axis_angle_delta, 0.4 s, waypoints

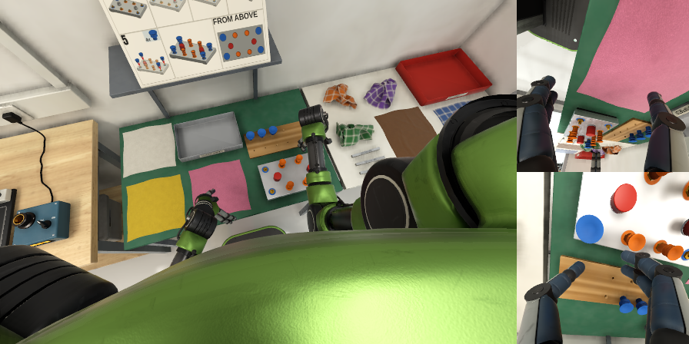R 469 -350 907, -5 7 -100, -36 93 9, 52, tips 0 -35 145, 12 34 147, -12 34 147. L 301 82 882, 12 -32 -94, 94 35 0, 126, tips 0 75 145, 12 -74 147, -12 -74 147. Base. Head -15 69. Camera 86 -15 1730, 35 -9 -93, -26 -97 0

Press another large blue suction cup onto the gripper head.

right position: 9.4 7.6 0.0; rotation: 0.03 -0.02 1.00 29.5; gripper: 5.2; thumb: 0.0 0.0 0.0; middle: 0.0 0.0 0.0
left position: 0.0 0.0 0.0
base: 0.0 0.0 0.0
